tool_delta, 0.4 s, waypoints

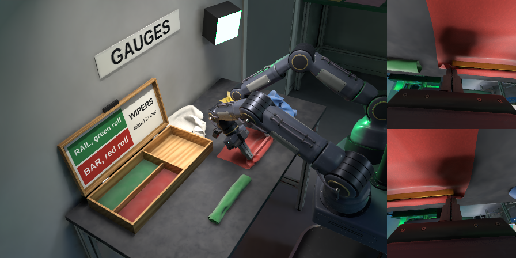R 262 1028 1254, 53 76 -37, 57 0 82, 2. L 163 1027 1113, 53 77 -37, 57 0 82, 2. Base. Camera 1068, -4 62 79, 100 7 0

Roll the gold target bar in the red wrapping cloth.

R501500497500489500498 L502500498500489500499 B500500500
